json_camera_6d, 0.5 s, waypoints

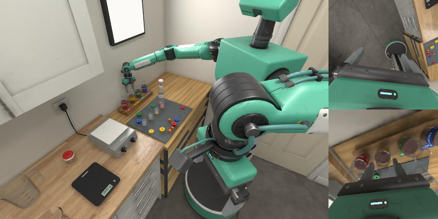R -298 -173 1414, 1 78 63, 64 -49 59, 56. L 104 155 350, 1 77 64, -30 -60 74, 110. Base. Camera 932, -1 -77 -64
{"right": {"position": [-0.298, -0.173, 1.414], "rotation": [-0.770, -0.395, 0.501, 0.638, -0.492, 0.592], "gripper": 0.056}, "left": {"position": [0.104, 0.155, 0.350], "rotation": [-0.953, 0.200, -0.228, -0.303, -0.604, 0.737], "gripper": 0.110}, "base": [0.000, 0.000, 0.000]}

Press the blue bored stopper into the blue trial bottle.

{"right": {"position": [-0.298, -0.186, 1.400], "rotation": [-0.771, -0.396, 0.500, 0.637, -0.493, 0.592], "gripper": 0.056}, "left": {"position": [0.104, 0.155, 0.350], "rotation": [-0.953, 0.200, -0.228, -0.303, -0.603, 0.738], "gripper": 0.110}, "base": [0.000, 0.000, 0.000]}
